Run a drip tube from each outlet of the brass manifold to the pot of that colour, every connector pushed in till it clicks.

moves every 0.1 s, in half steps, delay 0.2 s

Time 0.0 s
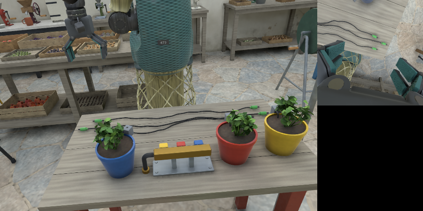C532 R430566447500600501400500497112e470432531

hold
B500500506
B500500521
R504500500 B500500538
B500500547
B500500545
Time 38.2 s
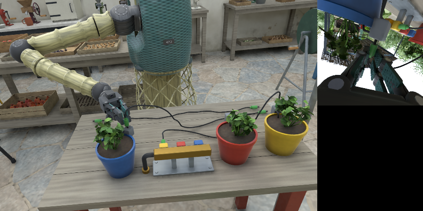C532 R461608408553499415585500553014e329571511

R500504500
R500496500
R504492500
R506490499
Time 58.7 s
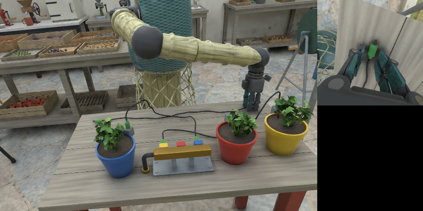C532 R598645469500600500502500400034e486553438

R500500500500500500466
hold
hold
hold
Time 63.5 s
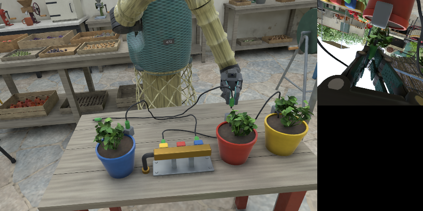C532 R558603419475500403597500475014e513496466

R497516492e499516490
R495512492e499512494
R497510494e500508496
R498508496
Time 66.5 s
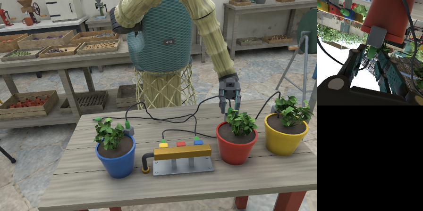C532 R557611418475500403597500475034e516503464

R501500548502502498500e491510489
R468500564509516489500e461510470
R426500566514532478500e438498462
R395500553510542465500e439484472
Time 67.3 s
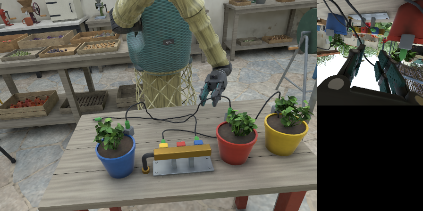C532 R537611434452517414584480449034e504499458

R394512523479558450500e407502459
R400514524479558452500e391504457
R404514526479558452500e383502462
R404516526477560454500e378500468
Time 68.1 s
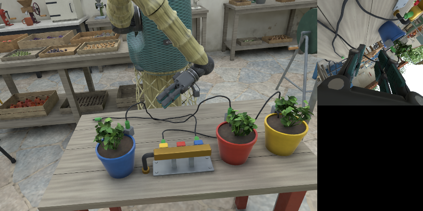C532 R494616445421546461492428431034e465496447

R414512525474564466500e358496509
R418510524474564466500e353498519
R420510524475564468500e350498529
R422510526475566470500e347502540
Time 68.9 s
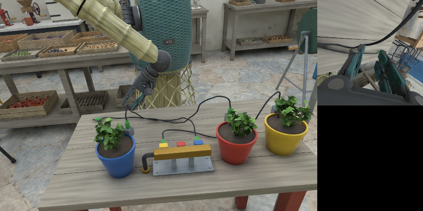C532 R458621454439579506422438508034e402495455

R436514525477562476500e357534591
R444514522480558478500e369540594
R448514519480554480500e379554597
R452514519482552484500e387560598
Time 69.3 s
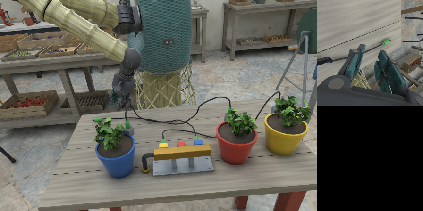C532 R442623459461591515427459555034e369501473

R458516518484548484500e401568597
R461516516484544486500e410574598
R465514514485542488500e418582599
R471512511487536489500
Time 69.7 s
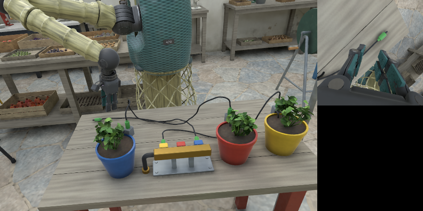C532 R431627463480597514450478584034e344514494

R477512510489528491500
R479512508491526493500
R481512508491526493500
R481512508491526493500
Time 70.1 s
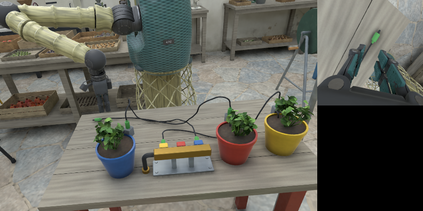C532 R424630466492599508474490596034e328532514

R481514508491526493500e475636585
R485512508491522495500e487612572
hold
hold
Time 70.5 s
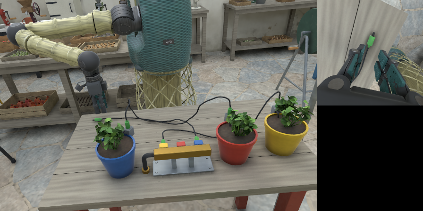C532 R419632468499600502493498600034e321558532

R502498498500500500500
hold
hold
hold
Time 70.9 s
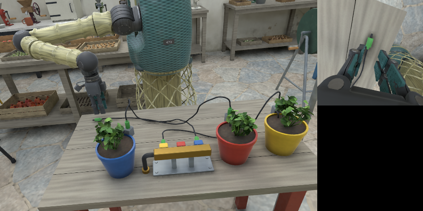C532 R418633468500600500498500600034e320565537

hold
R504498500
hold
hold
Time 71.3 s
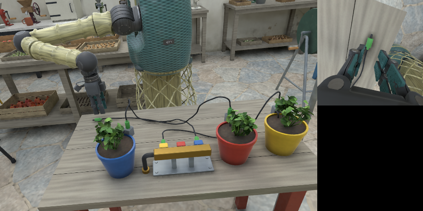C532 R418633468500600500498500600034e320566537

hold
R497516494
R493532489
R491540489
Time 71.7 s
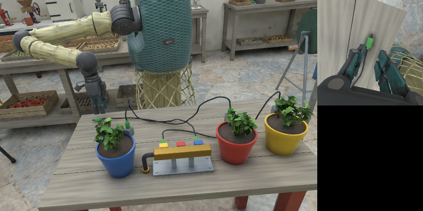C532 R418633468500600500498500600034e320565537

R493540493
R498536496
R502528500
R502516500
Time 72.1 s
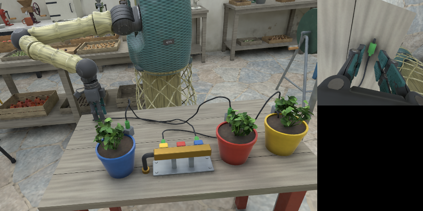C532 R417641466500600500498500600034e320561534

hold
hold
R500500500500500500466
hold
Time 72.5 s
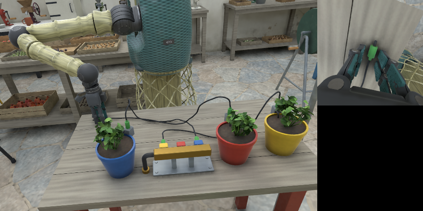C532 R417645466500600500498500600034e321558532

hold
hold
hold
hold
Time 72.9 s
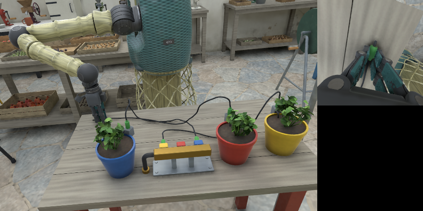C532 R417645466500600500498500600014e321558532

hold
hold
R500500502
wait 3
R502474500
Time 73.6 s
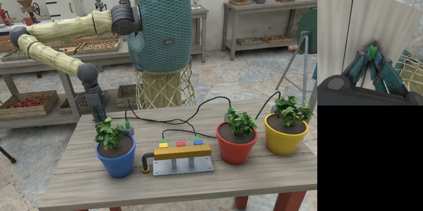C532 R417645466500600500498500600014e321559533

R506448497500496500500
R523432494504488500500
R541424488508482499500
R557426484512476499500e525380413
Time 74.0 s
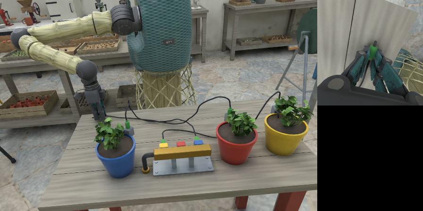C532 R417640465500600500497500600014e320561534

R569434485512472497500e541386405
R575442486510468497500e552388402
R581442482508464495500e564392403
R590442481508460495500e574392402
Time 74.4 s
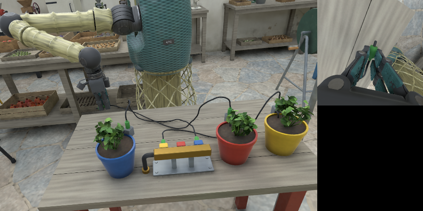C532 R428625463501600507480493598014e326538517

R600444480506458495500e585402403
R610446477502454496500e595412404
R611454468500450496500e601426405
R612464454498448496500e605440407
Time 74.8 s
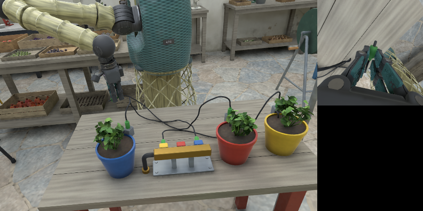C532 R447613459500599513453489588014e342515496

R606480439495448494500e606460413
R599498424493448495500e600480417
R590514412493450495500e595498422
R581528403491452495500e587512429
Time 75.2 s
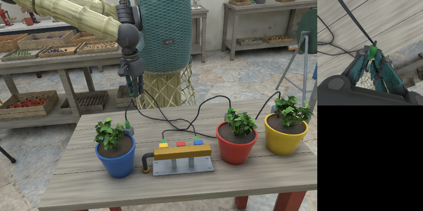C532 R471605450498599511424491564014e365501476

R576538402491452495500e584524433
R573546404491454495500e580530438
R571556412490456497500e576534442
R570566420490458497500e575544444
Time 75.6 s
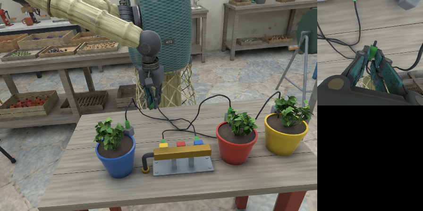C532 R489610430498600507406495533014e385503460

R560564438492466497500e562542455
R542552458496476496500e543536469
R524534477496484496500
R509516491
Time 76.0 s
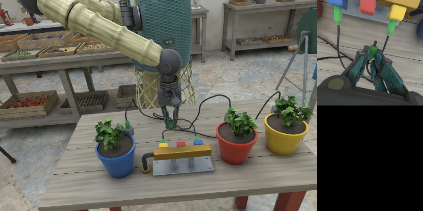C532 R503623414498600502400498504014e401511448

hold
hold
hold
R505496487
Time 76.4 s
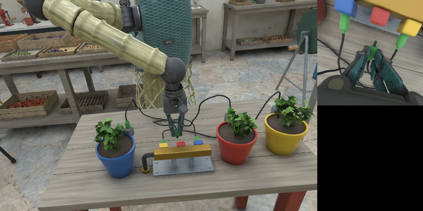C532 R506628411500600500400500497014e404514446

R509494475
R509498475
R506504479
R502506484
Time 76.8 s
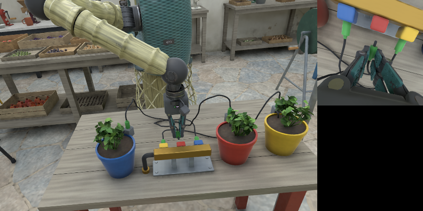C532 R508627408500600500400500497014e406514445

R503508488e505514493
R503508490
R501506492
R501502492
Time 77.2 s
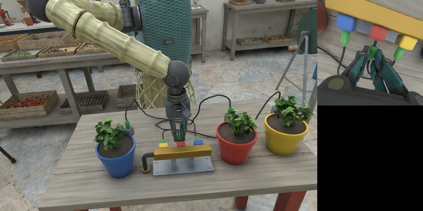C532 R508629404500600500400500497014e407516444

R499500490
hold
hold
hold
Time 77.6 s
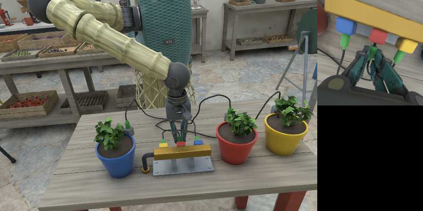C532 R509629403500600500400500497014e408517444

R501500486
R502500478
R501500474
R501500470
R501500470
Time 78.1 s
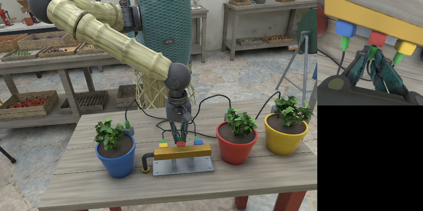C532 R509629402500600501400500497014e409517443

hold
R502500478
hold
hold
R503500486
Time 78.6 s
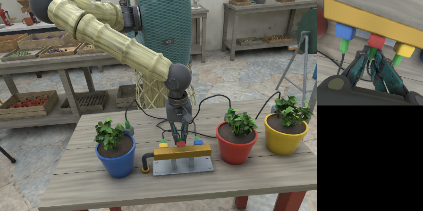C532 R509629401500600502400500497014e409518443

R501500494e496502500
R502500498
R502500500498500500520
R500498500
hold
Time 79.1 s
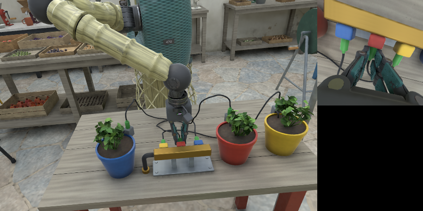C532 R509629401500600500400500497014e409518443

R500500502
hold
hold
hold
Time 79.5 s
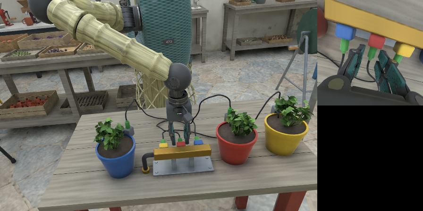C532 R509629401500600500400500497034e409517443

R500476500
R500450500
R500422502e484470516
R500408504500500500540e480464520
R501398506500500500540e482454524
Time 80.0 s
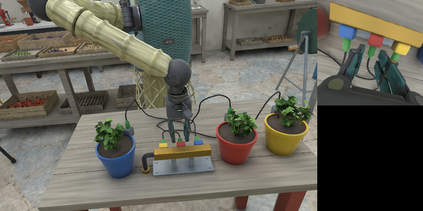C532 R509624401500600500400500497034e408514444

R501396510500500500540e485450526
R501394514500500500540e485452526
R501396514502500500532e487454526
R499400514e491458525
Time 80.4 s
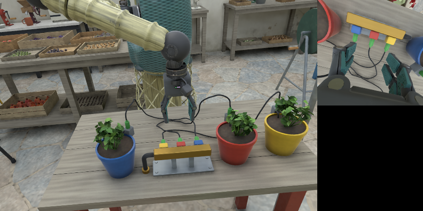C532 R509603402500600500400500497080e404505449

R501406512e493460525
R501424510e494470519
R501448508e497480512
R500474502e499490506
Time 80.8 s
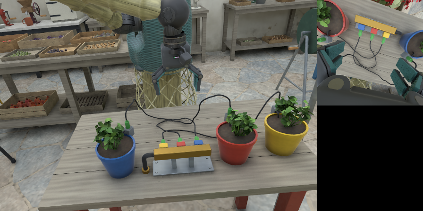C532 R509581405501600500400501497112e401495455

Re500498500
hold
hold
R500500502
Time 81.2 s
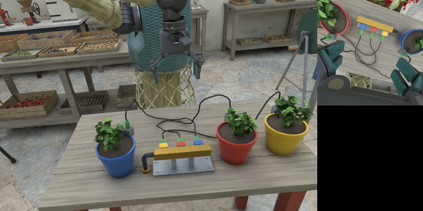C532 R509574406500600500400500497112e401493457

hold
hold
hold
hold
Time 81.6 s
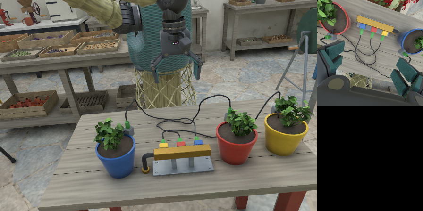C532 R509574406500600500400500497112e401493457

hold
hold
hold
hold
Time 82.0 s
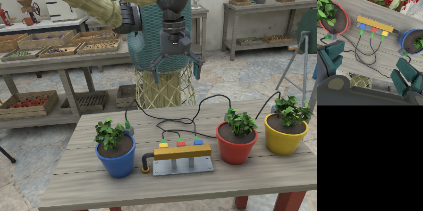C532 R509574406500600500400500497112e401493457

hold
hold
hold
hold
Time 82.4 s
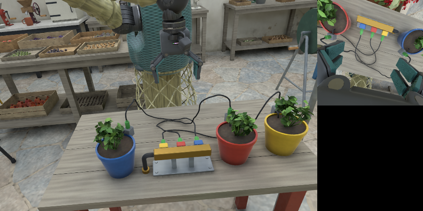C532 R509574406500600500400500497112e401493457

done
